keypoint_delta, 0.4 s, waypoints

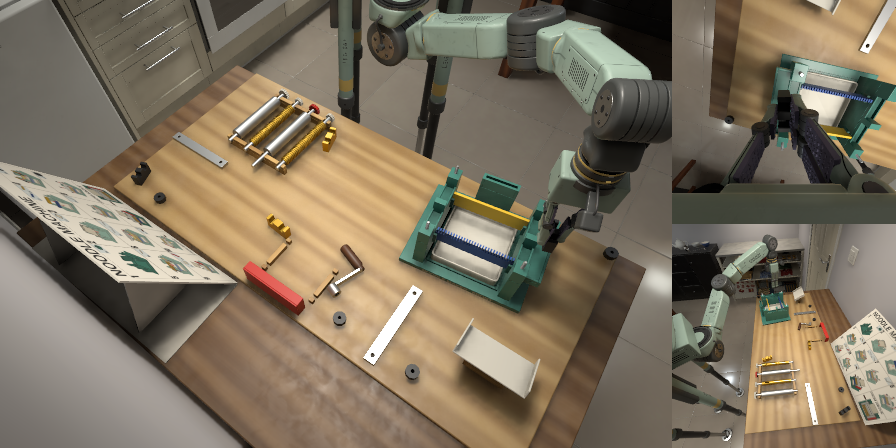R 324 599 377, 1 100 0, -95 1 30, 14. Base. Camera 795, -3 83 55, 100 3 0

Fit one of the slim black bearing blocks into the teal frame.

R483530502484500503514500501 B500500500
